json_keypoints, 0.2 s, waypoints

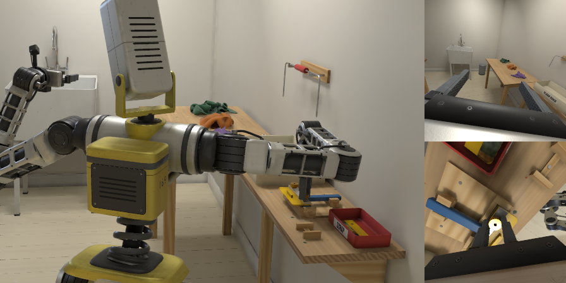R 458 -370 883, 0 0 -100, -95 30 0, 25. L 372 442 1212, 99 10 -7, 10 -99 -6, 110. Base. Camera -1228 -519 1495, 93 25 -26, 27 -96 4
{"right": {"points": [457.4, -370.4, 1003.2, 479.1, -376.9, 883.2, 436.4, -363.6, 883.1]}, "left": {"points": [252.7, 430.0, 1220.4, 378.1, 377.6, 1208.2, 365.5, 506.7, 1216.0]}, "base": [0.0, 0.0, 0.000]}

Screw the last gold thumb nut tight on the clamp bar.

{"right": {"points": [457.5, -370.4, 1003.2, 483.9, -378.5, 883.3, 431.7, -362.1, 883.1]}, "left": {"points": [252.9, 430.1, 1220.3, 378.3, 377.7, 1208.1, 365.7, 506.8, 1215.8]}}
